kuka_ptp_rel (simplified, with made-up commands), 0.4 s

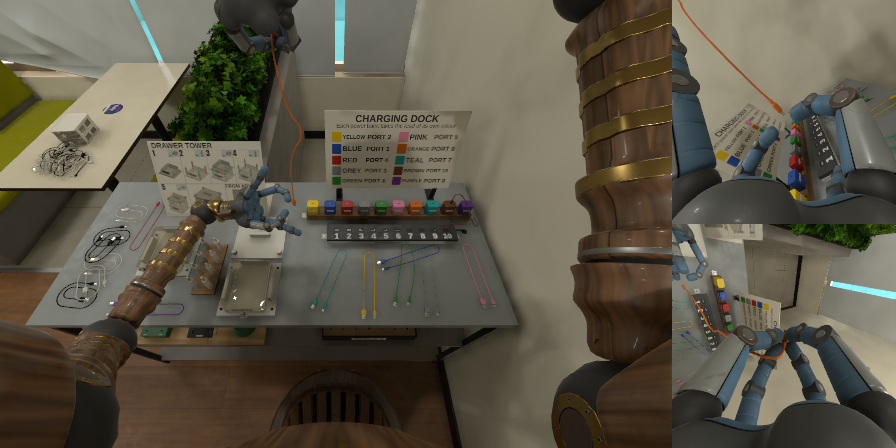R joints 13 115 -75 103 74 -101 130, 677 114 691, 68 -3 -73, 54 -65 53, 10, tips 0 -14 179, 16 0 179, 0 15 180, -15 0 180. L joints 68 39 -85 82 140 -81 -6, 618 141 273, -6 -98 19, -100 6 -1, 30, tips 0 25 163, 146 0 158, 0 -25 163, -146 0 158. Torso joints 509. Base. Head 0 54. Camera 111 3 883, 58 0 -81, 0 -100 0

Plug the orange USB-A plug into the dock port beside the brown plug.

R: PTP_REL {A1 -0.10, A2 0.05, A3 -0.01, A4 -0.06, A5 0.03, A6 -0.05, A7 0.02}
R: GRIP(0.0)
L: PTP_REL {A1 -0.99, A2 0.02, A3 -0.30, A4 1.59, A5 -0.62, A6 1.59, A7 0.94}
L: GRIP(14.8)
L: SET_thumb({thumb_x 0.0, thumb_y -6.7, thumb_z 0.0})
L: SET_middle({middle_x 0.0, middle_y 6.9, middle_z 0.2})
